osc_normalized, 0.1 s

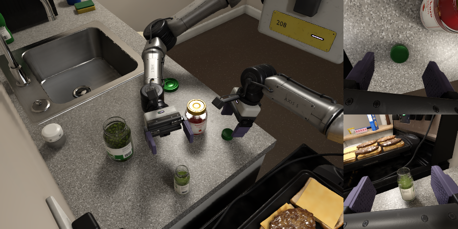R 629 -55 128, 44 90 0, 90 -44 0, 94. L 414 -1 63, 25 -16 -96, -55 -83 0, 82. Base. Camera 953 277 740, -47 -48 -74, -69 72 -3

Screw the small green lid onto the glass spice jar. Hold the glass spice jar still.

[0.025, 0.047, -0.069, 0.000, 0.000, 0.000, -0.47, 0.014, -0.009, -0.034, 0.056, 0.077, 0.004, -0.30, 0.000, 0.000, 0.000]
